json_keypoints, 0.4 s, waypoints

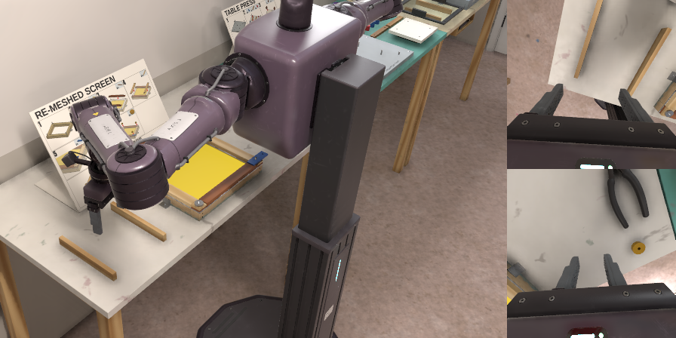R 286 -378 90, 0 1 -100, -44 -90 -1, 39. L 267 386 167, 0 0 -100, 26 -97 0, 90. Base. Camera -576 1069 1131, 44 -66 -61, -80 -59 7
{"right": {"points": [285.6, -379.2, 209.8, 298.9, -351.6, 90.1, 272.9, -404.6, 89.6]}, "left": {"points": [266.9, 386.5, 286.5, 281.4, 333.3, 166.7, 253.2, 439.5, 166.4]}, "base": [0.0, 0.0, 0.000]}

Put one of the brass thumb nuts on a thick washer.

{"right": {"points": [228.2, -467.1, 194.6, 227.9, -437.7, 74.6, 227.8, -496.7, 74.7]}, "left": {"points": [267.2, 386.5, 286.5, 281.7, 333.3, 166.6, 253.5, 439.4, 166.4]}}
